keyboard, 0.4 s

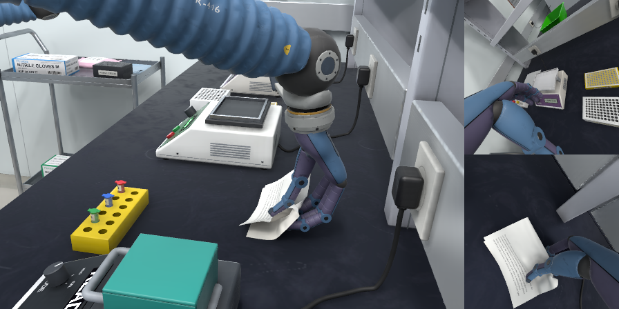R 86 344 568, -47 88 -1, 88 47 2, 1, tips 22 33 144, 23 50 142, 6 49 142, -11 50 137. L -121 129 1250, 0 100 0, -83 0 -56, 116, tips 15 27 139, 23 -111 142, 6 -111 142, -10 -112 137. Camera 373, 1 40 92, 100 -2 0

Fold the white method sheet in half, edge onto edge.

R> d2 f4 l8 z21 thumb -9 -13 0 index -1 11 0 middle 0 11 0 ring 0 11 0 L> a1
